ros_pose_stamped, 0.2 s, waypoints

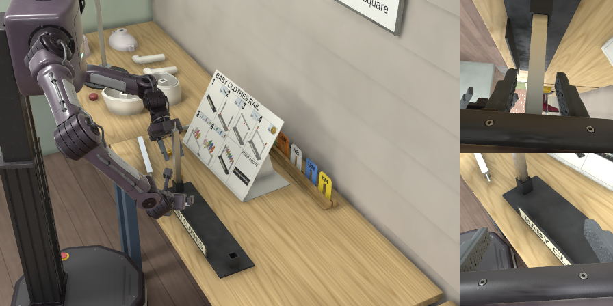R 386 -242 148, 20 82 -54, 97 -23 0, 110. L 399 0 143, 27 -72 -64, 94 35 0, 44. Base. Camera 382 -1884 1430, 9 82 -56, 99 -11 0
right_pose: {position: {x: 0.3856, y: -0.2420, z: 0.1478}, orientation: {x: -0.689, y: -0.542, z: -0.378, w: 0.299}}
right_gripper: {position: 0.1100}
left_pose: {position: {x: 0.3986, y: -0.0001, z: 0.1430}, orientation: {x: 0.516, y: 0.745, z: -0.241, w: 0.347}}
left_gripper: {position: 0.0443}
base: {forward: 0.0000, left: 0.0000, turn_left: 0.000}

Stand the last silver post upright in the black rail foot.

right_pose: {position: {x: 0.3686, y: -0.2151, z: 0.1381}, orientation: {x: -0.728, y: -0.496, z: -0.344, w: 0.324}}
right_gripper: {position: 0.0700}
left_pose: {position: {x: 0.3778, y: 0.0247, z: 0.1478}, orientation: {x: 0.549, y: 0.724, z: -0.212, w: 0.360}}
base: {forward: 0.0001, left: 0.0001, turn_left: 0.000}
